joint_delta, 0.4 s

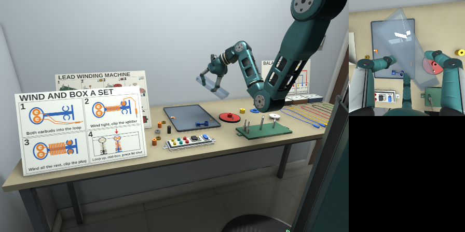R joints 44 11 127 34 -87 134, 438 -248 191, 33 -24 -92, -94 -21 -28, 61, tips 0 -33 150, 45 26 152, -27 15 149. Torso joints 707. Base. Camera 159 766 468, 40 -83 -40, -90 -44 1

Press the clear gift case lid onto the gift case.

R417462580554398473484t500507498i469482492m511494496 B500500500
